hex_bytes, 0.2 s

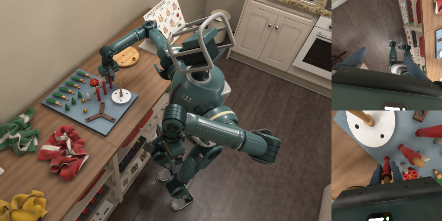R -245 1149 1130, 1 100 0, -82 1 -57, 25. L 68 783 436, 0 100 0, -43 0 90, 110. Base. Camera 1232, 6 78 62, 100 -8 0

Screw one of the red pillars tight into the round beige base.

800800800800800800FEC800800800800800800000800800800
